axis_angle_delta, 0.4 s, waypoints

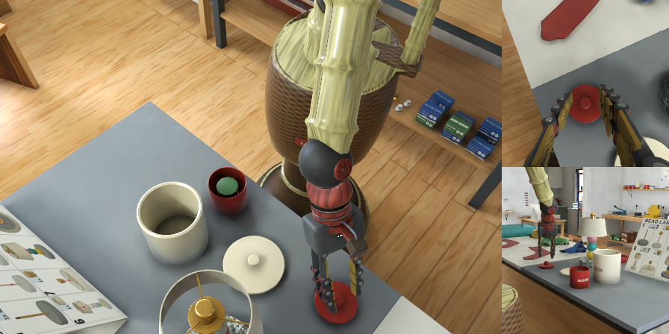R 643 215 77, 30 33 -89, 74 -67 0, 46. Camera 973 188 867, -53 -25 -81, -41 91 -1

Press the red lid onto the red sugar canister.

position: -0.1 -0.1 -0.5; rotation: 0.20 -0.97 0.10 0.3
